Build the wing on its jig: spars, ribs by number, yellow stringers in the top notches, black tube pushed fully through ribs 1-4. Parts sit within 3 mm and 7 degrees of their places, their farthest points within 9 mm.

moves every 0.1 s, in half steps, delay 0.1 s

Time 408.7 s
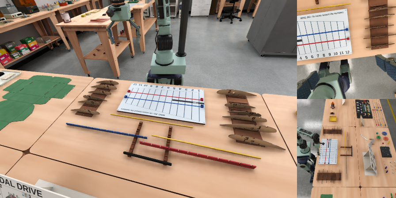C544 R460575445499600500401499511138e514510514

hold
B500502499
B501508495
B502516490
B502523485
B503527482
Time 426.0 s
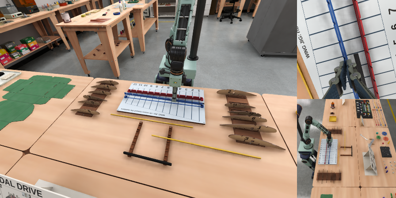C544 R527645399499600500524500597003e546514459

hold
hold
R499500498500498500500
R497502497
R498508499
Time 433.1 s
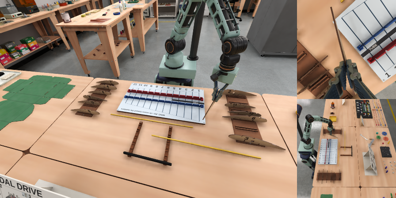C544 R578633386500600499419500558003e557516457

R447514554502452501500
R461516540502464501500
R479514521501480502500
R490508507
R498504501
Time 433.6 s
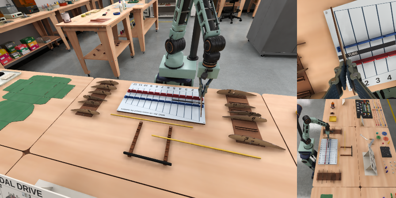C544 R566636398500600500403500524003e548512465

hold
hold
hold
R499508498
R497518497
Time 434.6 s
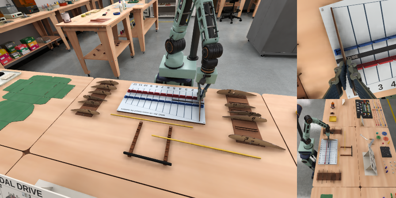C544 R565644398500600500403500523003e551514460

R500514500
R498512501
hold
R498512501502498501500
hold
hold
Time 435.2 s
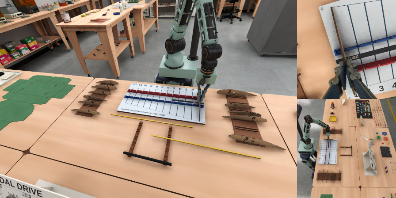C544 R565645398500600499403500523003e551514459

R500508500
R500504500502500499513
R498502501
hold
R500498500
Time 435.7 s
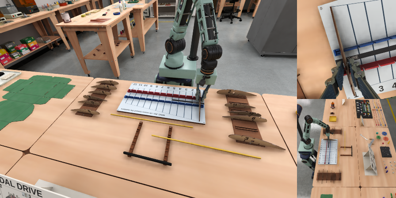C544 R565645398500600500403500523019e551514459

R502496499
R502486499
R500472500
R500456500
R504450501500498500500
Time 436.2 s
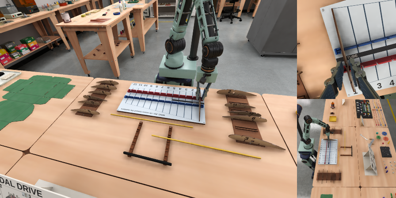C544 R565641398500600500403500523019e550513461

R516466506500488500500
R530488510500476500500
R546500516501460502500
R560502521500448500500
R569500524500442500500
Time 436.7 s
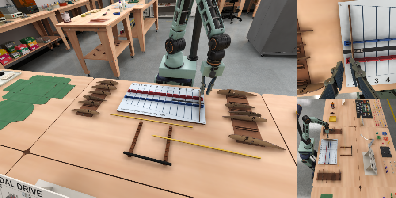C544 R573635401499600500400499500019e548512466

R571500524500442500500
R572500526502442499500
R572502526501442498500
R569502524501442498500
R571500524499440498500
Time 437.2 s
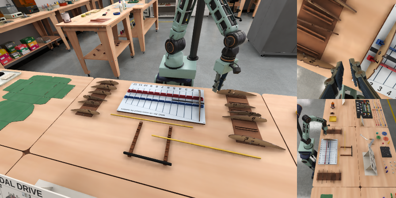C544 R592635407499600500415499448019e553513465

R571500524499442498500
R572500526502442499500
R569500524502442499500e529508494
R569502524499442498500
R565500525499446498500
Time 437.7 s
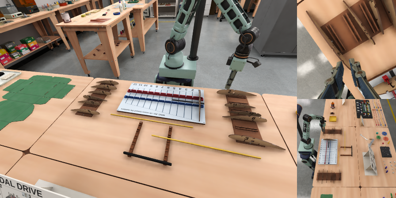C544 R611635414499600500455500411019e559515463

R555500520501454498500
R539500512501468498500
R521500507500482500500
R509500504500492500500
hold
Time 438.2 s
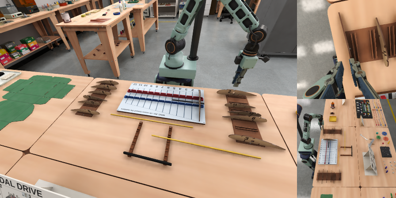C544 R623635418499600500486500401019e564517461

hold
hold
R498508486500502500494
R494520473
R495542476
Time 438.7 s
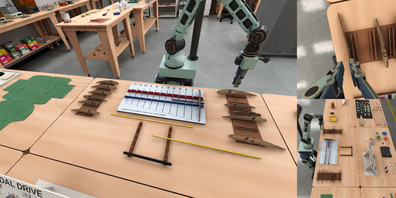C544 R622636416499600500485500401013e565517460

R499554490
R499548498
R500530500498500499487
R500512500
hold
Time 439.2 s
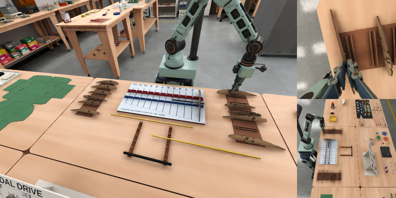C544 R622647414500600500485500401004e569521455

R500502500
R500500500
R500490500
R496472499500502500500
R487442497500510500500
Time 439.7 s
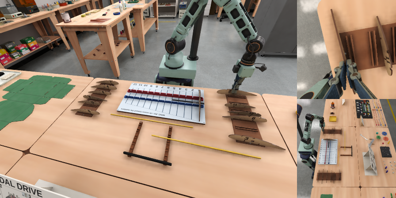C544 R622646414500600500485500401003e569520455

R473422493500522500500
R452428491502536499500
R434450487502546501500
R425474484501552502500
R422492482501556502500
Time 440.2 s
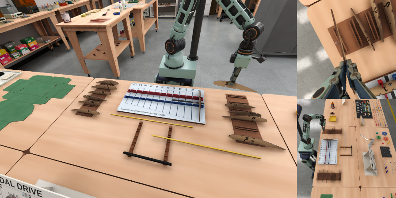C544 R610629411500600500457500410003e558514464

R421500485501556502500
R421500485501556502500
R423500484499556502500
R423500484499556502500
R421500485501554502500
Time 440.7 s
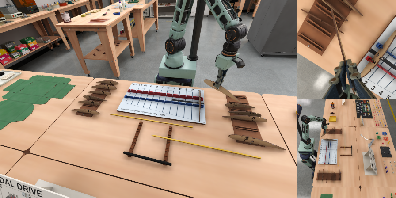C544 R589629407500600500417500445003e550511469

R420500483501554502500
R421504485501556502500
R423508484499558502500
R425516486498554501500
R427524485500550500500
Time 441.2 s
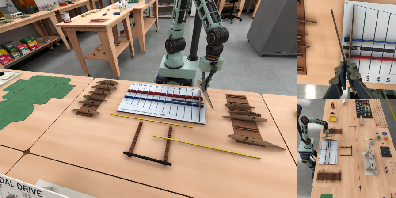C544 R567630403500600500400500495003e544510471

R440530488501540502500
R458528491501530502500
R478520496499516502500
R491512498499506502500
R498506499500502500500
